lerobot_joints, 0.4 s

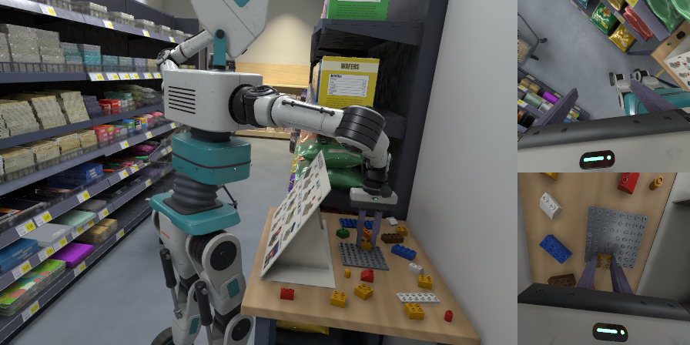R joints 102 92 -129 113 -101 66 -20, 313 -462 27, 0 0 -100, -68 73 0, 31. L joints 137 66 -89 121 133 -115 66, 269 281 409, 0 0 -100, 0 -100 0, 128. Torso joints 397. Base. Camera -581 -958 520, 63 72 -29, 76 -65 5
{"right_j1.pos": 102.5, "right_j2.pos": 92.2, "right_j3.pos": -128.7, "right_j4.pos": 112.8, "right_j5.pos": -101.3, "right_j6.pos": 66.3, "right_j7.pos": -19.6, "right_grip.pos": 24, "left_j1.pos": 137.5, "left_j2.pos": 65.9, "left_j3.pos": -89.2, "left_j4.pos": 121.4, "left_j5.pos": 132.8, "left_j6.pos": -115.2, "left_j7.pos": 65.8, "left_grip.pos": 100, "t1.pos": 396.6, "forward.pos": 0.0, "left.pos": 0.0, "turn_left.pos": 0.0}

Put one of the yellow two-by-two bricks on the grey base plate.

{"right_j1.pos": 102.4, "right_j2.pos": 92.6, "right_j3.pos": -128.3, "right_j4.pos": 113.3, "right_j5.pos": -101.5, "right_j6.pos": 66.6, "right_j7.pos": -19.4, "right_grip.pos": 36, "left_j1.pos": 137.5, "left_j2.pos": 65.8, "left_j3.pos": -89.2, "left_j4.pos": 121.3, "left_j5.pos": 132.9, "left_j6.pos": -115.3, "left_j7.pos": 65.8, "left_grip.pos": 100, "t1.pos": 396.1, "forward.pos": -0.2, "left.pos": 0.0, "turn_left.pos": 0.0}
